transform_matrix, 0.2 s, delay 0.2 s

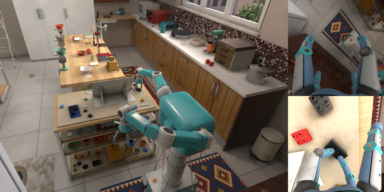R 55 -848 44, 1 -1 -100, -53 85 -1, 16, tips 0 -15 123, 95 0 110, 0 15 123, -92 0 112. L 483 34 268, 0 1 -100, 0 -100 -1, 126, tips 0 73 123, 73 0 123, 0 -73 123, -73 0 123. Base. Camera 733 891 1202, -33 -76 -56, -93 37 4
right matrix: -0.846 -0.533 0.009 0.055 -0.533 0.846 -0.007 -0.848 -0.004 -0.010 -1.000 0.044; gripper: 0.016; thumb: 0.000 -0.015 0.123; index: 0.095 0.000 0.110; middle: 0.000 0.015 0.123; ring: -0.092 0.000 0.112
left matrix: 1.000 0.002 0.004 0.483 0.002 -1.000 0.009 0.034 0.004 -0.009 -1.000 0.268; gripper: 0.126; thumb: 0.000 0.073 0.123; index: 0.073 0.000 0.123; middle: 0.000 -0.073 0.123; ring: -0.073 0.000 0.123
base: 0.000 0.000 0.000

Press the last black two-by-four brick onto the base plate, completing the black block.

right matrix: -0.846 -0.533 0.008 0.054 -0.533 0.846 -0.008 -0.847 -0.002 -0.011 -1.000 0.043; gripper: 0.015; thumb: 0.000 -0.013 0.123; index: 0.096 0.000 0.108; middle: 0.000 0.014 0.123; ring: -0.095 0.000 0.109
